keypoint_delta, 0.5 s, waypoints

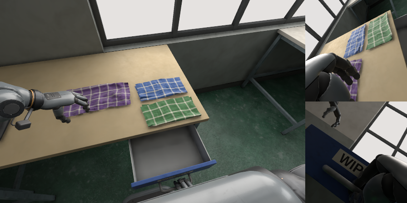R 115 711 73, -38 58 72, -26 -81 52, 0, tips 17 42 122, 24 53 126, 6 49 122, -13 47 121. L -297 461 286, 4 100 3, -72 5 -69, 59, tips 17 -9 124, 27 -85 125, 6 -85 125, -16 -85 121. Base. Head -14 52. Camera 1352, 0 80 60, 100 0 0

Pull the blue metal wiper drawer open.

R504498481500502499500502499t503522489i498479491m500497498r500500500 L500499499497501497504500503t500500500i500500500m500501500r500500500 B500500500 E500500
